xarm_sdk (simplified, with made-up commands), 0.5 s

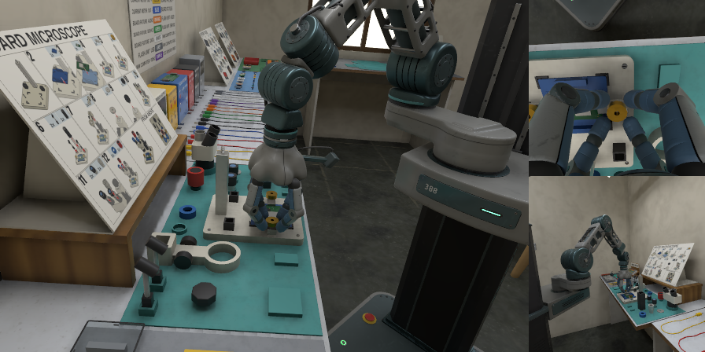R 416 -211 829, 0 0 -100, 100 -3 0, 31, tips 0 -25 157, 25 0 157, 0 25 157, -25 0 157. Base. Camera 868 204 1215, -64 -63 -43, -72 69 7
arm.set_servo_cartesian([415.5, -211.1, 828.7, 180.0, 0.1, 88.3])
arm.set_gripper_position(163)
arm.move_thumb(0.0, -25.0, 157.0)
arm.move_index(25.1, 0.0, 157.1)
arm.move_middle(0.0, 24.9, 157.4)
arm.move_ring(-24.6, 0.0, 157.1)
base.move(0.0, 0.0, 0.0)

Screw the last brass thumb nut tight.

arm.set_servo_cartesian([415.6, -210.7, 829.3, 179.9, -0.1, 150.7])
arm.set_gripper_position(164)
arm.move_index(25.2, 0.0, 157.1)
arm.move_middle(0.0, 24.7, 157.4)
arm.move_ring(-24.5, 0.0, 157.3)
